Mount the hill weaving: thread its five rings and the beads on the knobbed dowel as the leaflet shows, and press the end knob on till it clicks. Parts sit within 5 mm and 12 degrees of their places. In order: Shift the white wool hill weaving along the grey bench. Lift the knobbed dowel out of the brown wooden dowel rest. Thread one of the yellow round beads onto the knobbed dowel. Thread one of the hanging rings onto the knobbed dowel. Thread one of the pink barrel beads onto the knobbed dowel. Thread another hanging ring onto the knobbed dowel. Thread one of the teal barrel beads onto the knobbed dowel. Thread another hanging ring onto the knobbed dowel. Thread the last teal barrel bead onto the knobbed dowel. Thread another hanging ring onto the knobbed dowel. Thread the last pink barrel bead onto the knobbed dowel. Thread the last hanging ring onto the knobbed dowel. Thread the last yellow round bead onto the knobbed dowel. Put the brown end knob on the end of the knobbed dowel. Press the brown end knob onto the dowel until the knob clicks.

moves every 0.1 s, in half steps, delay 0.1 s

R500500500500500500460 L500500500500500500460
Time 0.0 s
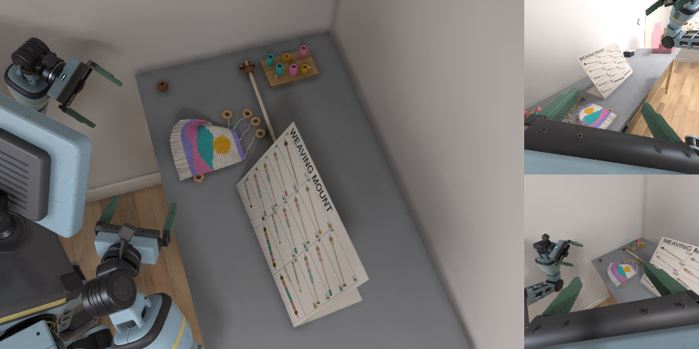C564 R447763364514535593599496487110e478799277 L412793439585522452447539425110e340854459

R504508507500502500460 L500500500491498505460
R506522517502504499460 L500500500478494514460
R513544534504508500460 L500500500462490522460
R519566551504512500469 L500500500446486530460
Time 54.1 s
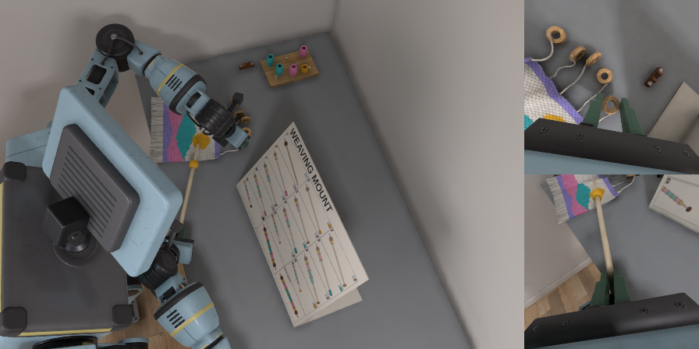C564 R454856382511571570599500485009e489828279 L493853449528595515574488434030e413793483

R516496501 L494500503470484518500
R520496502 L493500502470484518500
R526496505e502486489 L493500502471486517500e500498500
R530494503e502482486 L493500502471486517500
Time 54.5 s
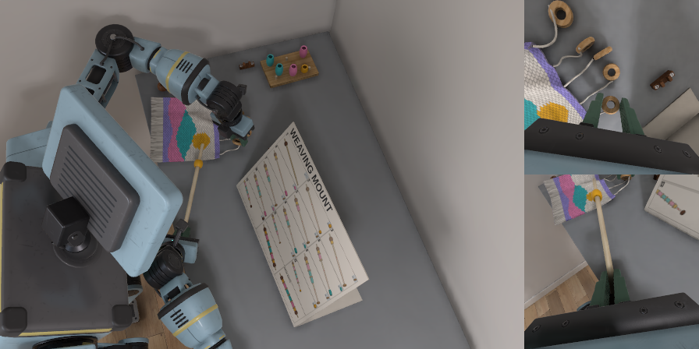C564 R458855382511571570599500485009e490826277 L492853450514599495583485446030e413793483

R530494503e502486486 L494500503470486518500
R530496503e502490489 L493500502470486518500
R531494504 L493498502470484518500
R531494504 L493496502470484518500
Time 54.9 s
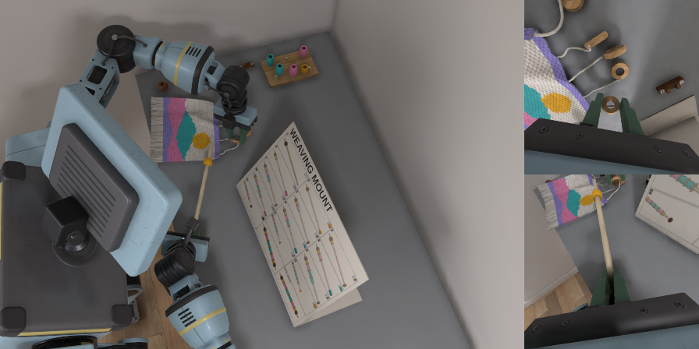C564 R465854383511571570599500485009e490823274 L490852450502596473591487460030e414794482

R531494504 L496496502471486517500
R530496503 L496496502471486517500
R530496503 L496496502470486518500
R530494503 L496496502470486518500
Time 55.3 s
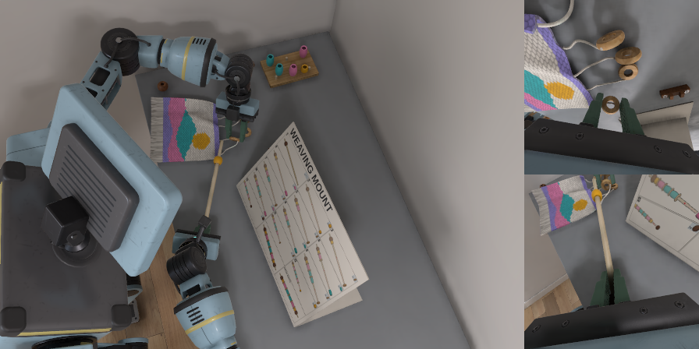C564 R471853384511571570599500485009e490821273 L490851450495588454595491471030e416796482

R527494503 L496496502471486517500
R524496503e503488494 L496494502472486515500
R517498502 L497494503478488512500
R510498501 L499496501485492508500
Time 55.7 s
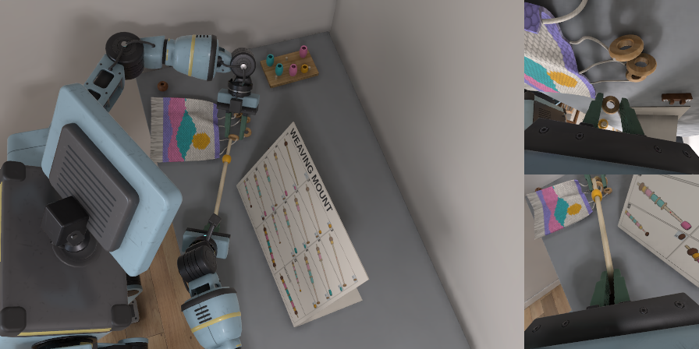C564 R477852385511571570599500485009e491819272 L489850451490574434599498483030e418800481

hold
L500500500499500501500
hold
hold
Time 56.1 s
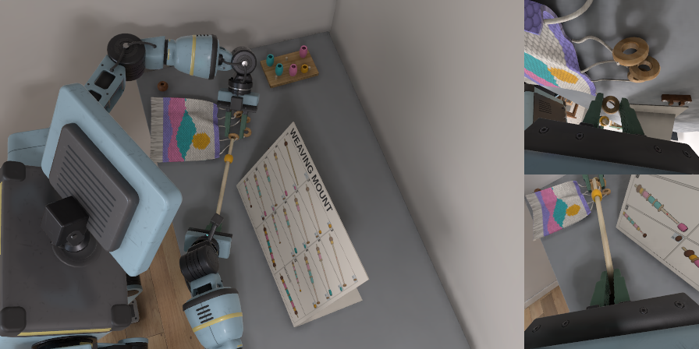C564 R477852385511571570599500484009e491819272 L489850451489572431599500484030e419800481

L499494499
L498484496
L500474492
L501468487
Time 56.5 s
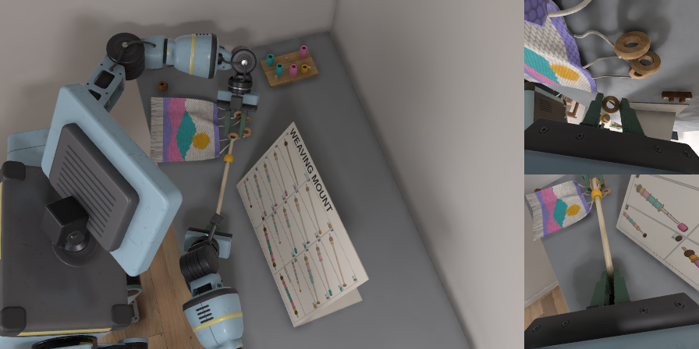C564 R477852385511571570599500484009e491819272 L488848450489572431599500484030e418800481

L499474486
L499484483
L499494480
L496500475
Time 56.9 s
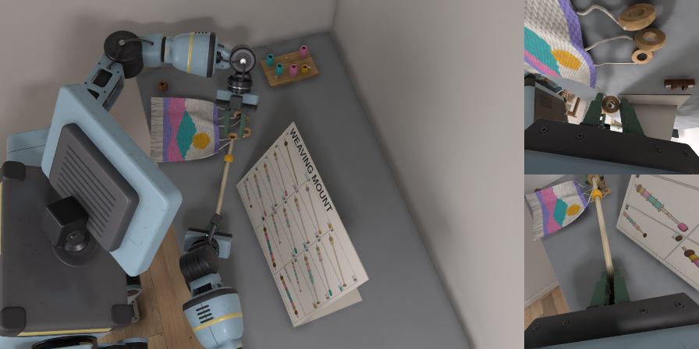C564 R477852385511571570599500484009e491819272 L488843447489572431599500484030e417798481

L494504465
L494506456
L494504462
L496502475
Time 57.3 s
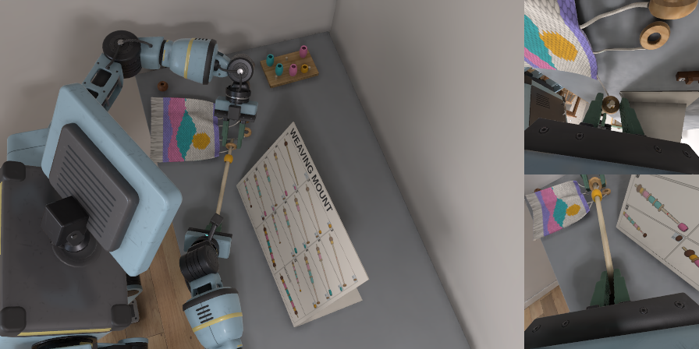C564 R477852385511571570599500484009e491819272 L487844439489572431599500484030e416798482

L498500487e500492500
L498500496
hold
hold
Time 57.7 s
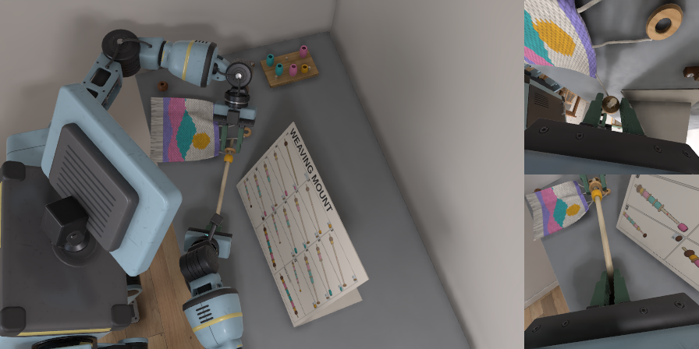C564 R477852385511571570599500484009e491819272 L486844436489572431599500484030e416797482

hold
L500500500500500500510
L500500500500500500503
L501500501
L502494507
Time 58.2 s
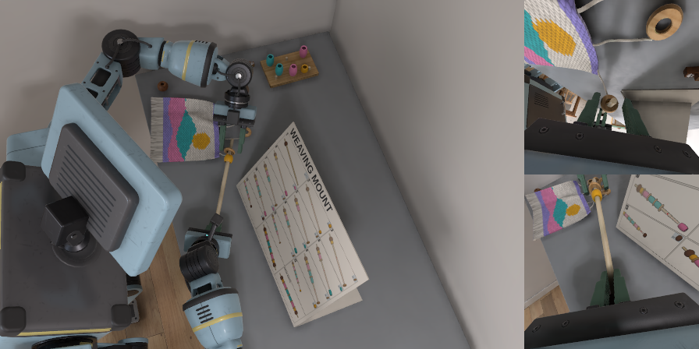C564 R477852385511571570599500484009e491819272 L487844436489572431599500484033e416797482

L502488513
L504482522501502499500
L508478532504504496500
R497500503500502500500 L516484542511510488500
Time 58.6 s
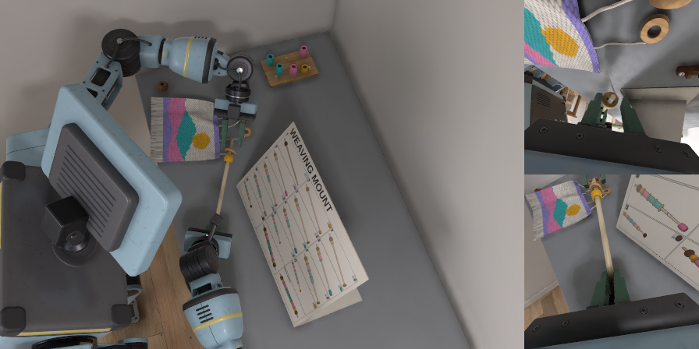C564 R477852385511571570599500484009e491819272 L487841440489573432599499483033e416797482

R495500506500506500500 L522494547516516482500
R491498513500510500500 L526502548519520479500
R485498519501512499500 L527506547520520478500
R478498524501516499500 L529506548523520478500
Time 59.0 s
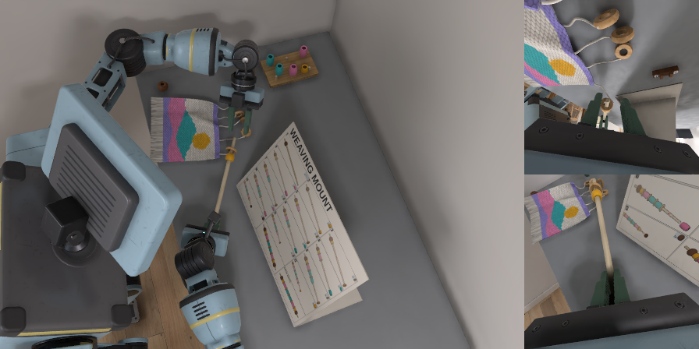C564 R475852387516571569597500478009e491820276 L493840452493583444594487469033e420795480

R477498525500518500500 L528506550523522478500
R478498524500518500500 L528506550522522476500
R483500522500516500500 L529506548522520476500
R486500515500510500500 L529504548522520476500
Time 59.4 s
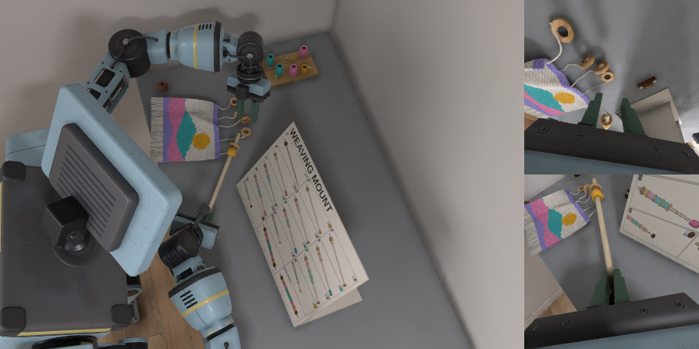C564 R471851392524571567594500466009e490822284 L499841462500591458586478453033e422794479

R492500509500506500500 L529504548523522478500
L529504548523522478500
L530502550522520476500
L530502550522520476500
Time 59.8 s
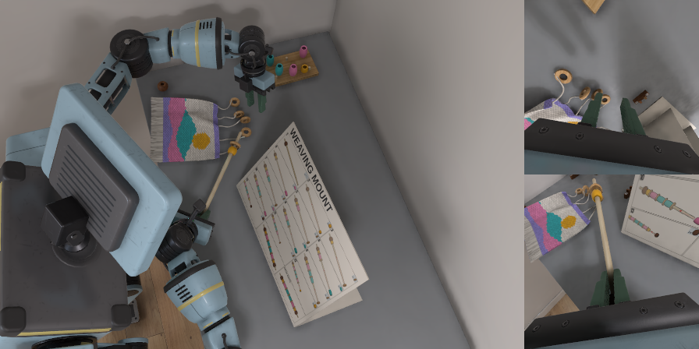C564 R470851394527571565593500463009e490823289 L506842474512596474570473434033e423793479

L529504548522520476500
L530504547522520476500e494496503
L530502547522520476500
L530500547522522476500
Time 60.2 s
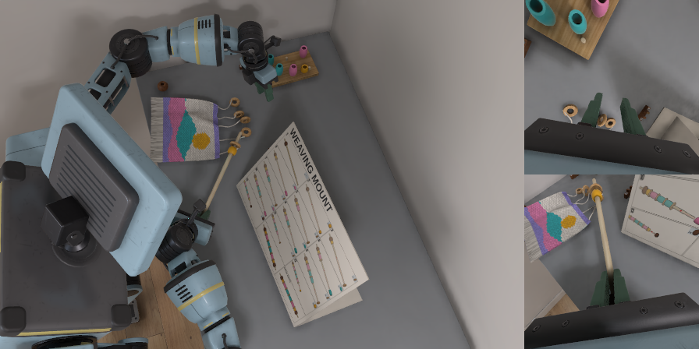C564 R470851394527571565593500463009e490823289 L512843483525596486556474421033e423793479

L529502548522522476500
L532502548522520476500
L532500548522520476500
L530500547522522476500
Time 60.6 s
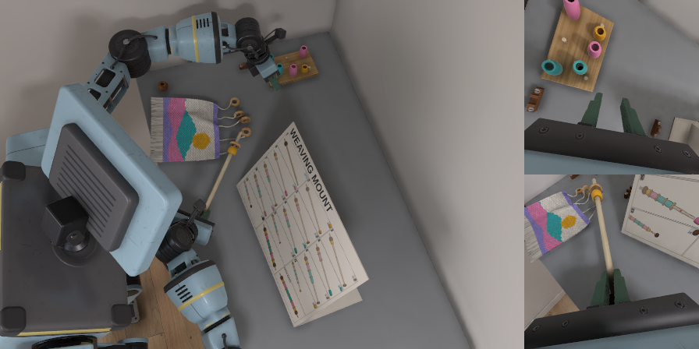C564 R470851394527571565593500463009e490823289 L519843494540592496538479410033e422794479

L530500547522520476500
L532500545522520476500
L530500544523520478500
L529500540519520479500
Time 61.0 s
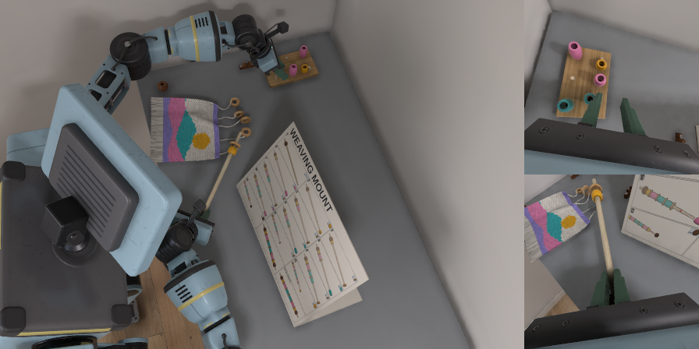C564 R470851394527571565593500463009e490823289 L526843504556583503520490402033e422797479

L523500534516516482500
L515500525512510487500
L509498514508506491500
L505498507
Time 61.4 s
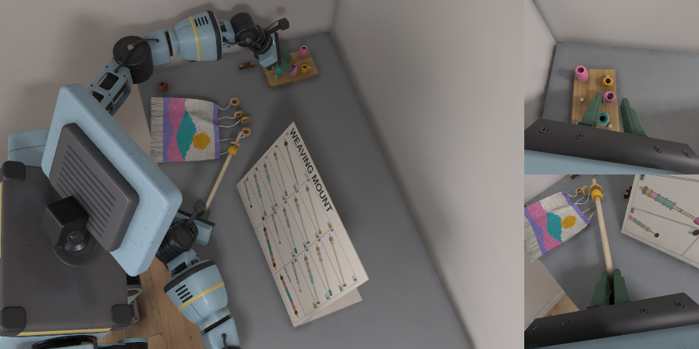C564 R470851394527571565593500463009e490823289 L531842511566575505508500400033e423800479

hold
hold
L503508500
L506514500
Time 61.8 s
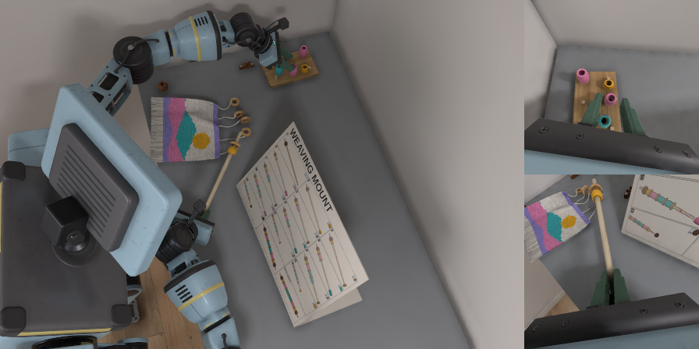C564 R470851394527571565593500463009e490823289 L531843511566575505508500400033e424801479

L511524500500502500500
L514532499
L513534498
L508528500
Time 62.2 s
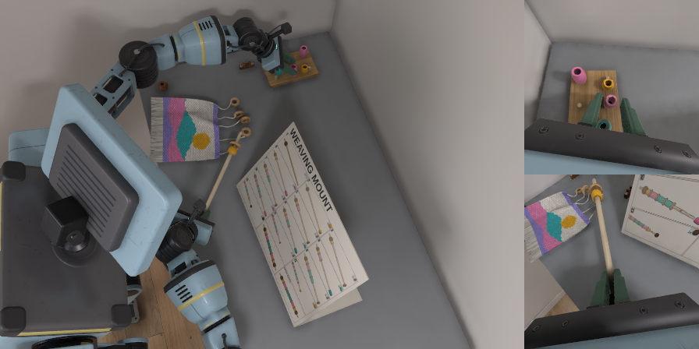C564 R470851394527571565593500463009e490823289 L534848511566575505507500400033e426803477

L507516501
L504510501
hold
hold
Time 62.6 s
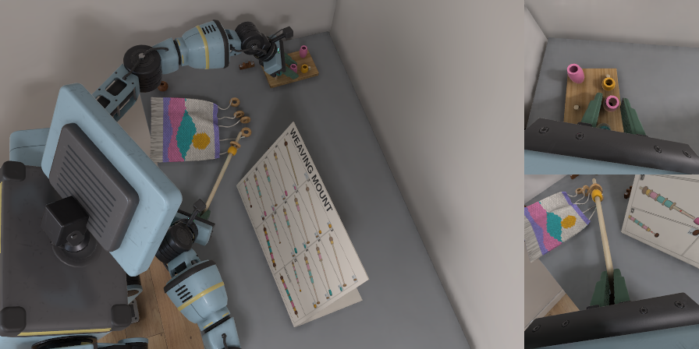C564 R470851394527571565593500463009e490823289 L535852511566575505507500400033e429805476

hold
L500500500500500500467
hold
hold
hold
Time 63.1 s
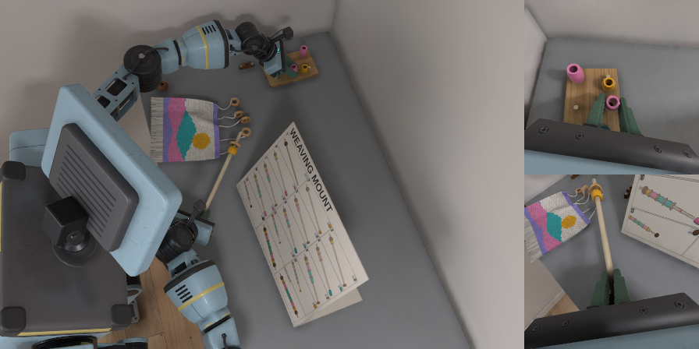C564 R470851394527571565593500463009e490823289 L535852511566575505507500400023e429805476

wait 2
L500488500
L500474500
L499458499499498501500
L497448494497498503500
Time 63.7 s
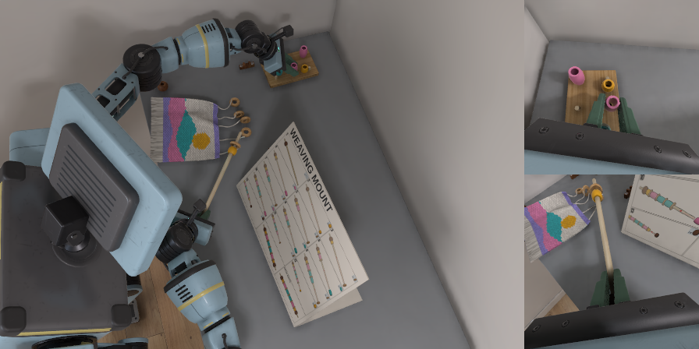C564 R470851394527571565593500463009e490823289 L535849511566575505507500400023e429804476

L491454486492496509500
L483472477485492513500
L476486467480488519500
L470496462476486524500
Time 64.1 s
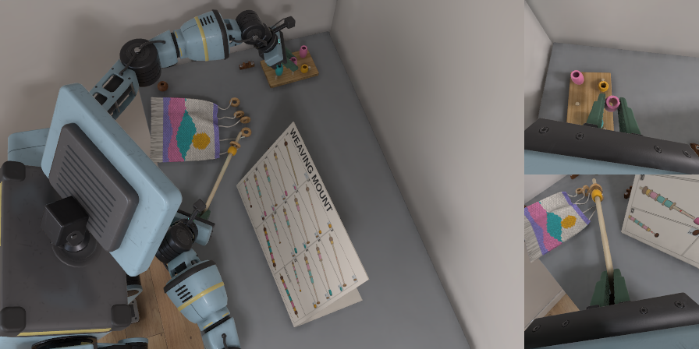C564 R470851394527571565593500463009e490823289 L532840507560580501512492401023e428798476

L470500459475486524500
L471500457475486524500e508484497
Re503494500 L471500457474486525500e508482494
L470500456474486525500
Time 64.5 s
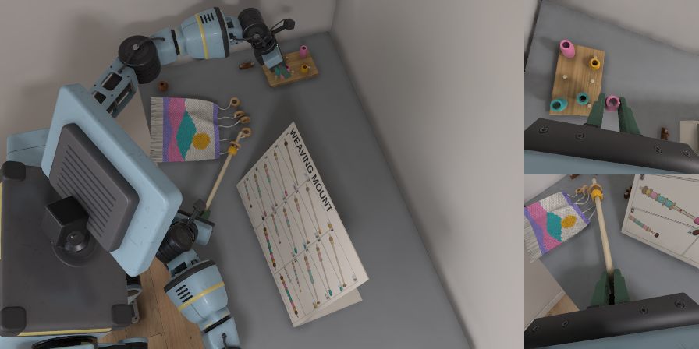C564 R470852394527571565593500463009e490823289 L525840498544589491526477406023e429794476

L470498456474484525500
L470498456474486525500
L471500457474486522500
L471504454474486522500
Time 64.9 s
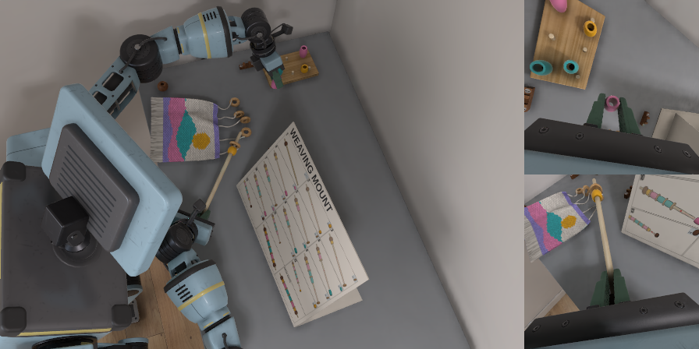C564 R470851394527571565593500463009e490823289 L519839488529593477542466416023e430793475

L470510456474486525500
L470514456474486525500
L471514454474486525500
L473514456475486524500
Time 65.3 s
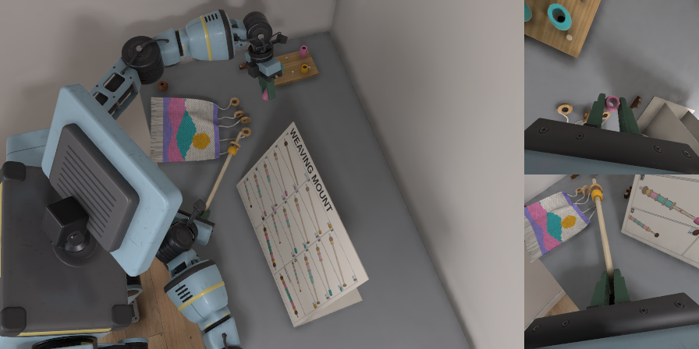C564 R470851394527571565593500463009e490823289 L512842478515591461557460428023e431795475

L471516457475486524500
L470516456473484524500
L471514454473484524500
L473512456475486524500
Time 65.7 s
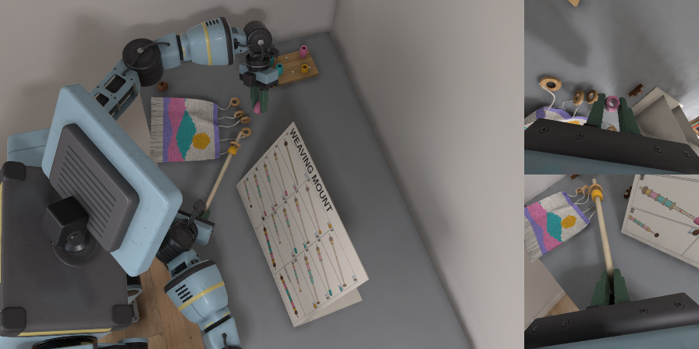C564 R470851394527571565593500463009e490823289 L505845468504583445572460444023e429799476

L474514457475486524500
L476512461477486522500
L480508471482490516500
L488506481488494510500
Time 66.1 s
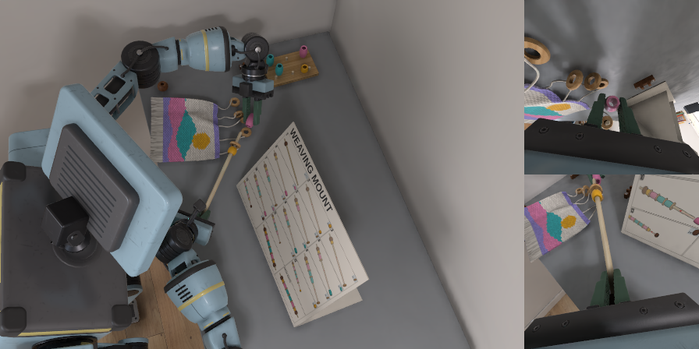C564 R470851394527571565593500463009e490823289 L500848459497573431584465459023e427803477

L495502490493498505500
hold
L499500499
hold
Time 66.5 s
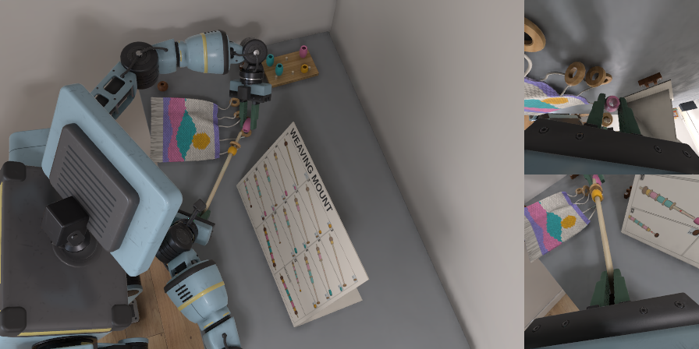C564 R470851394527571565593500463009e490823289 L499848458496569428586466462023e427803477

hold
L501500501
hold
hold
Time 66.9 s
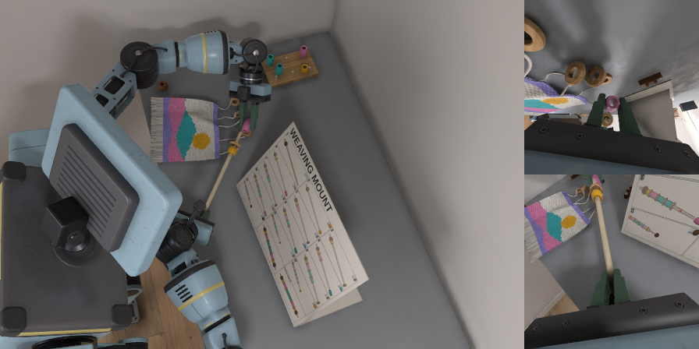C564 R470851394527571565593500463009e490823289 L499848458496570428586466462023e427803477

hold
hold
hold
hold
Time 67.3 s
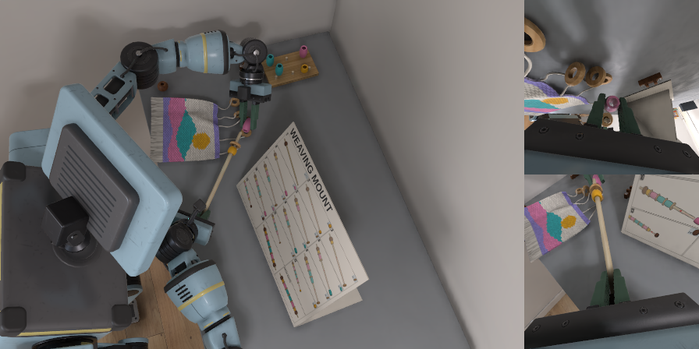C564 R470851394527571565593500463009e490823289 L499848458496570428586466462023e427803477

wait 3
L499496499
L496490496
L495480493
L493474490
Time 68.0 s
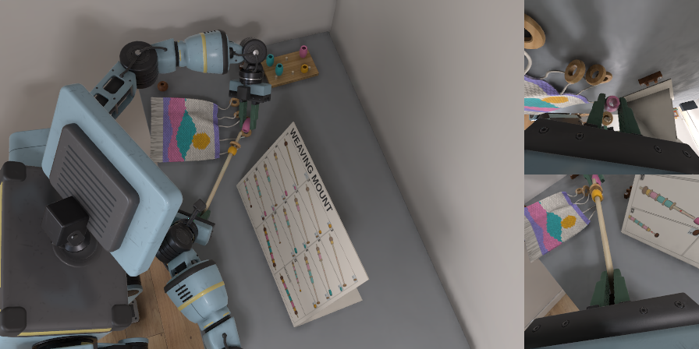C564 R470851394527571565593500463009e490823289 L498847457496570428586466462023e426802478

L490476488
L491484486
L494492483
L492498479
